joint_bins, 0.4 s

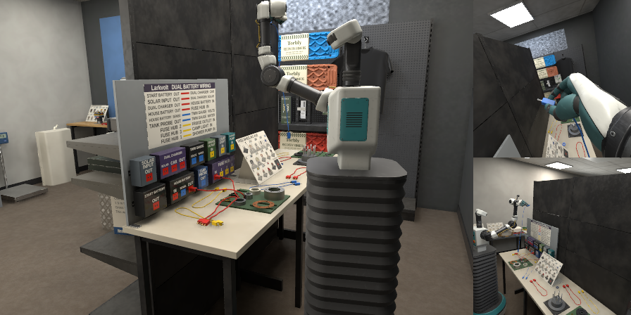R joints 108 11 69 -72 -90 55, 357 -497 1749, 58 -70 -42, -55 -71 44, 1, tips 16 37 124, 16 60 125, 7 46 63, -10 43 56, -22 42 51. Torso joints 453. Base. Camera 126 1383 1453, 21 -95 -21, -98 -21 -2

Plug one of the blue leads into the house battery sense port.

128 128 128 128 128 128 0 128 128 128 128 128 128 128 128 128 128 128 128 128 128 128 128 128 128 128
